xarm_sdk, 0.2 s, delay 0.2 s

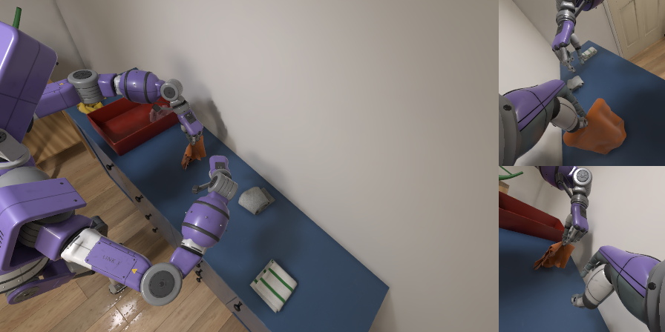R 536 -287 182, 17 19 -97, 65 72 25, 24, tips 15 19 124, 15 74 125, 6 43 75, -10 40 66. L 576 -110 162, 0 -4 -100, -4 100 -4, 0, tips 14 -40 124, 16 -54 125, 6 -45 63, -10 -43 56. Base. Camera 180 -614 1000, 49 26 -83, 67 -73 16
right.set_servo_cartesian([536.3, -286.6, 181.8, 165.3, -0.1, 137.8])
right.set_gripper_position(216)
right.move_thumb(15.1, 19.3, 124.1)
right.move_index(15.4, 74.1, 125.0)
right.move_middle(6.4, 43.3, 74.6)
right.move_ring(-10.1, 40.1, 65.8)
left.set_servo_cartesian([575.7, -109.8, 162.4, -178.0, -0.1, -177.5])
left.set_gripper_position(0)
left.move_thumb(13.8, -40.4, 123.9)
left.move_index(16.3, -54.0, 125.5)
left.move_middle(6.4, -44.7, 62.8)
left.move_ring(-10.0, -43.3, 55.5)
base.move(0.0, 0.0, 0.0)

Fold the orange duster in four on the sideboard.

right.move_thumb(15.1, 19.6, 124.2)
right.move_middle(6.4, 43.4, 74.2)
right.move_ring(-10.1, 40.1, 65.6)
left.set_servo_cartesian([575.7, -109.7, 162.5, -178.0, 0.0, -177.5])
left.move_thumb(16.9, -59.4, 116.3)
left.move_index(19.3, -34.5, 116.7)
left.move_middle(6.4, -44.8, 62.8)
left.move_ring(-10.0, -43.4, 55.4)
